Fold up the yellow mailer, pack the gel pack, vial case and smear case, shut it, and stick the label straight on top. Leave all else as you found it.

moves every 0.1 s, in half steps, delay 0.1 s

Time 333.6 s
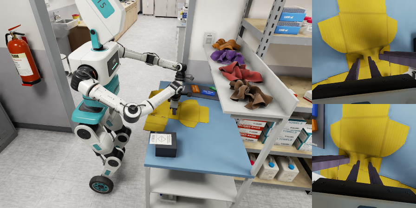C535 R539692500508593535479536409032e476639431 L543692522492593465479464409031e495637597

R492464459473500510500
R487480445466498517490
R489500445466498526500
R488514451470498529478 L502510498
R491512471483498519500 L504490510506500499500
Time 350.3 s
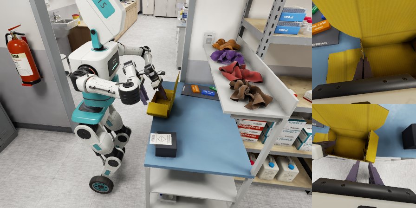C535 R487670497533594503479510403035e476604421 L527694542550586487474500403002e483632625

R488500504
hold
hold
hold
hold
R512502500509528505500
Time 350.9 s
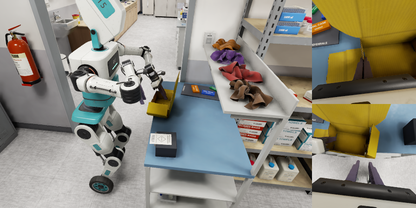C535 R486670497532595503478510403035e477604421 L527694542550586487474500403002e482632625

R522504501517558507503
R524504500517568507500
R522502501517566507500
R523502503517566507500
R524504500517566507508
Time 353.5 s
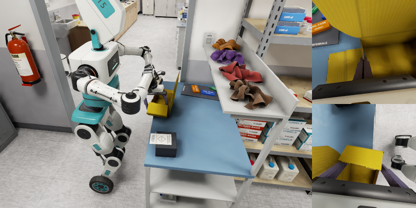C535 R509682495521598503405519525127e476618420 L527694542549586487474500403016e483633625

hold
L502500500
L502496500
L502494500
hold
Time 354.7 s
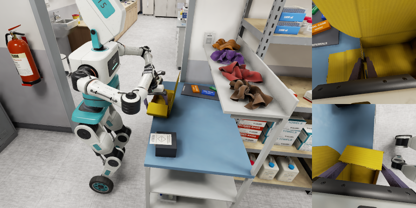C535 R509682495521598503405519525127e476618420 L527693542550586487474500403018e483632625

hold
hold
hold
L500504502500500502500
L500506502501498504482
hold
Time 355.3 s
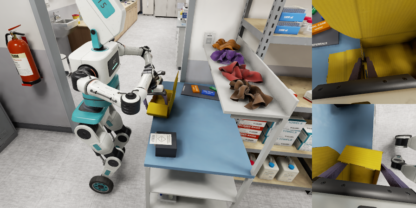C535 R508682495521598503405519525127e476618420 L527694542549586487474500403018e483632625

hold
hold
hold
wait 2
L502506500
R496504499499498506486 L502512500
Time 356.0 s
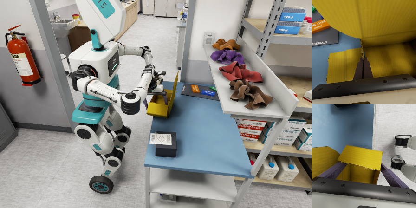C535 R508682495521598503405519525127e476618420 L527694542548587487475500403002e483632625

R492478499499494504500
R486452504498490502460 L502514500
R487452506496484501460
R489472508494478499460 L502514500500500500500
R491484507491470497460
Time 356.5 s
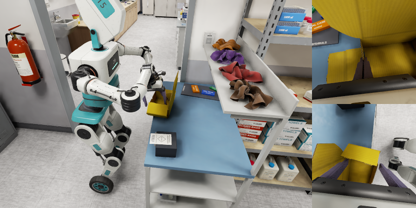C535 R506675495520598503403519517110e477614420 L527694542548587487475500403002e483632625

R491488507490462498460
R497494505485452496460
R502500500481442497460
R507504495479438497480
R513506494479436497495
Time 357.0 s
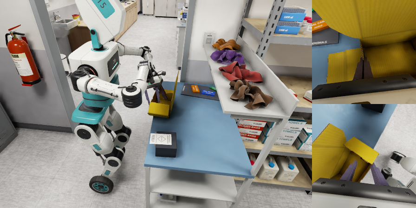C535 R503672496522598499407521469044e478610423 L527694542549587489478500402002e484633624

R515506494479436497500 L498514502
R517506495479436497497
R517506495479436497500
R517506495479436497497
R517506493479436495500
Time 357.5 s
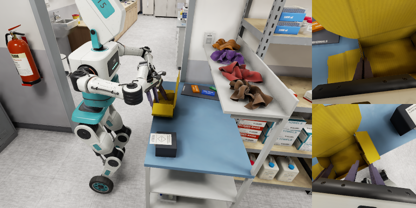C535 R505673495525597495438511422039e479608425 L527694541549587489480499402003e484633623

R517506495481440495500
R516504498487462496500
hold
hold
R502500502500496500496 L495514507502506502500
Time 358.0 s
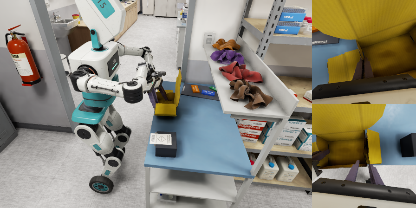C535 R506674494529595492474500403036e479606425 L528694541549586489480499402005e484633623

R494498503500494500492 L495514507502500502500
R485496504502492500500 L495514509502494502500
R479496505502490502488 L495514509504492501500
R472494502501488504500 L497514509506492501500
R472494502499486504500 L502514510508490501500
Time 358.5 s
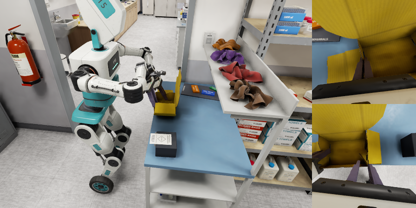C535 R504674495532595494475502403030e479606424 L527694541549586489486496401003e484634623

R476494504
hold
R484496502497486509504
R486496500
hold
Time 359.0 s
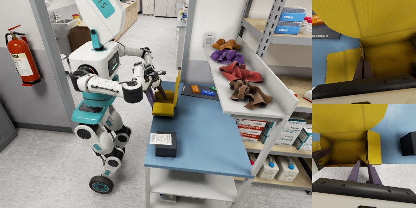C535 R503674495533594494476502403029e479606424 L526694541548587488488493401002e484634623

hold
R486498500499498506510
R486502500499510506507
R490504500499516506500e507492517
R496504501499520504509
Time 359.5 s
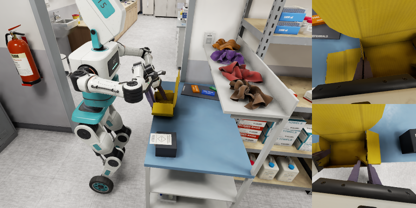C535 R501674495532594492468502405039e479605426 L526694541549587491489496401002e485634621

R502508500500524502500
R502508500500524500500
R502504500500516500500 L507514507502498500500
hold
R502502500500500500500 L507514505
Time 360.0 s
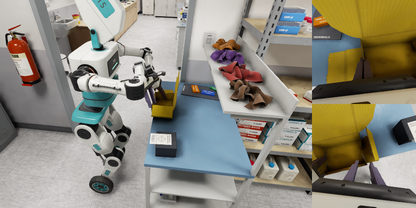C535 R501675495530594486452502413042e481605429 L526694542549587494489499401002e485634621

hold
hold
hold
hold
R526504498506498515491
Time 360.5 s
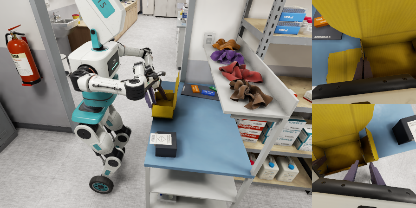C535 R501675495530594486452502413042e481605429 L526694542549587495489500401002e485634620

R548510497511496529490
R542530495510498523500
R524550496506498511500
R516560496
R511558492
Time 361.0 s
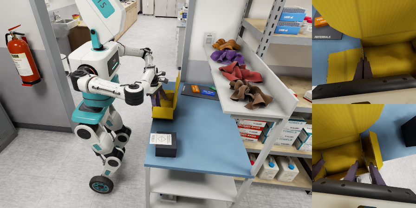C535 R508683494515599492453500412040e480610426 L526694542549587495490500400002e486634620

R504548487
R501534478
R500520476
R500512476
R498506476
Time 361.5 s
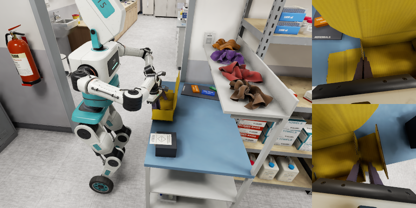C535 R509692489515599493453501412032e478616423 L526694542549587495490500401002e486634620

R498504476
R500502486
R502500498
R502494514
R504484526
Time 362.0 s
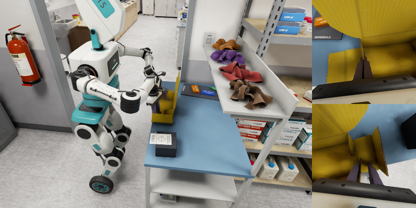C535 R509692486515599493453501412032e476616420 L526694542549587495489500401002e485634620

R504472528
R502462524
R497454517
R494448511
R495442507
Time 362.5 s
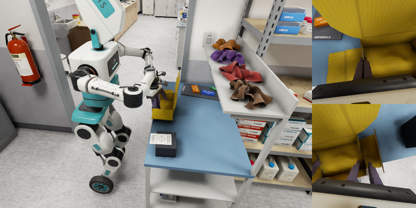C535 R508683491515599493453501412032e479612424 L527694542549587495489500401002e485634620

R495448507
R497470505
R500490500
hold
hold
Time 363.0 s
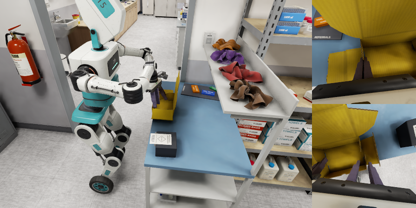C535 R507673492515599493453501412032e479607425 L527694542549587495489500401002e485634620

hold
hold
R502504502
hold
hold
hold
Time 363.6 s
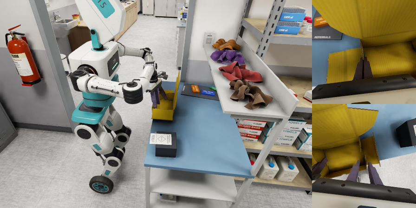C535 R507674492515599493453501412032e479607425 L527694542549587495489500401002e485634620

R525510490
R546520481
R544534481
R529544491
R516544501
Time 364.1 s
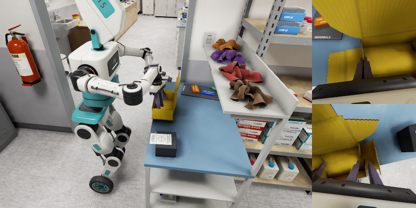C535 R514678489515599493453501412032e479609424 L527694542549587495489500401002e485634620

R510536513
R505524519
R502520516
R498506500
R494488485
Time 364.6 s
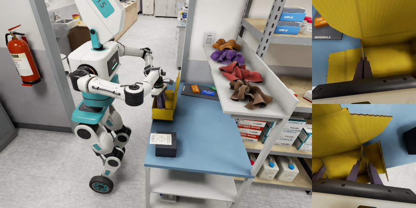C535 R517683493517598493453502412032e480612427 L527694542549587495489500401002e485634620

R492460485
R493438493
R494432499
R494438499
R498462498
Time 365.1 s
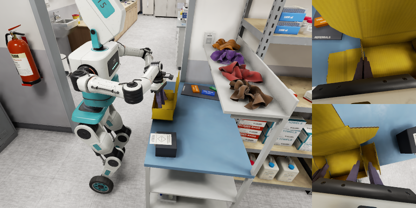C535 R515671490516599493453501412032e479606425 L527694542549587495489500401002e485634620

R500488498
hold
R502502500
R501502494502496500486
R492502463512480496500
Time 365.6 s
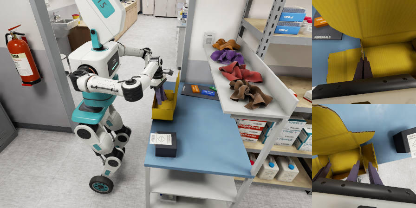C535 R514666490515599493454501411032e479603425 L527694542549587495489500401002e485634620

R482500426521462491475
R476498409526452488500
R477504415526454488489
R485530440527464490500
R493558467525476494500
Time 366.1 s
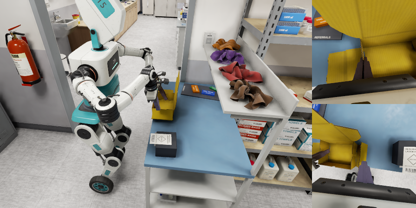C535 R509668470523594524492527404000e450613393 L527694542549587495489500401002e485634620

R500572488524486496500
R504578501522494497500
R505578505520496499500e472530490
R504574510520496499500e481524495
R503548518
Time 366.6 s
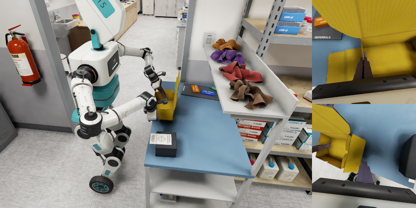C535 R509687469522587544500545411000e440621388 L527694542549587495489500401002e485634620

R504516526506500499510
R513488532512498498500
R521472531522496499540
R528474524524494498500
R533482517522496497540
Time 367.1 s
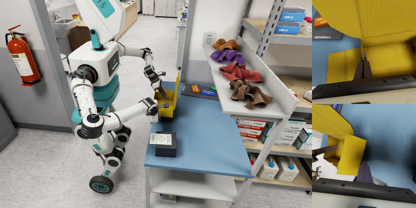C535 R513687477522578558504559419000e441625389 L527694542549587495489500401002e485634620

R530486522516496498540
R520486527512498498540
R513484532510498498540
R509484533508498501535
R508484535
